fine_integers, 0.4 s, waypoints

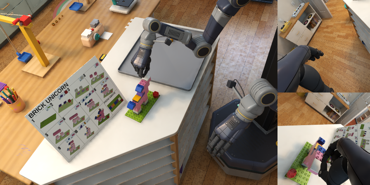R 561 -261 172, 5 3 -100, 89 45 6, 0, tips 18 40 106, 20 51 107, 6 45 63, -10 42 57, -22 41 51. L 516 232 236, 0 0 -100, -100 0 0, 96, tips 15 12 123, 21 -106 124, 4 -106 125, -13 -107 122, -28 -104 102. Base. Camera 909 553 1139, -22 -59 -78, -86 49 -14
56111,-26143,17155,16371,26489,756,0,1768,4020,10559,2008,5059,10668,632,4458,6295,-986,4165,5660,-2179,4130,5126,51615,23151,23563,22210,-22204,-10,9600,1505,1199,12309,2110,-10567,12423,400,-10620,12530,-1254,-10690,12154,-2814,-10437,10222,0,0,0

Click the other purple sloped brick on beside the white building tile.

56097,-26053,17389,16369,26502,750,0,1758,3903,10890,1835,5337,11210,635,4374,6489,-1030,4297,5536,-2191,4256,4989,51623,23138,23523,22212,-22206,-7,9600,1505,1199,12309,2110,-10566,12423,400,-10620,12530,-1254,-10690,12154,-2814,-10437,10222,-4,0,2
